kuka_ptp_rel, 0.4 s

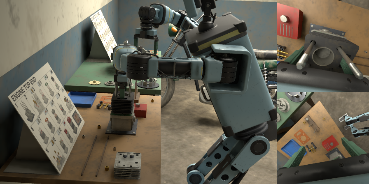R joints 153 69 -105 122 111 -99 -11, 390 -328 316, 0 0 -100, -90 43 0, 110. L joints 117 11 -95 90 -89 86 -101, 480 -10 153, -1 1 -100, 0 100 1, 98. Torso joints 411. Base. Camera 333 1694 760, 4 -95 -32, -100 -5 3

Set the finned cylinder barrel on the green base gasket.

R: PTP_REL {A1 -0.02, A2 -0.12, A3 0.00, A4 -0.05, A5 0.02, A6 0.02, A7 0.06}
L: PTP_REL {A1 0.14, A2 0.77, A3 -0.25, A4 0.28, A5 0.12, A6 -0.23, A7 -0.51}
L: GRIP(79.0)
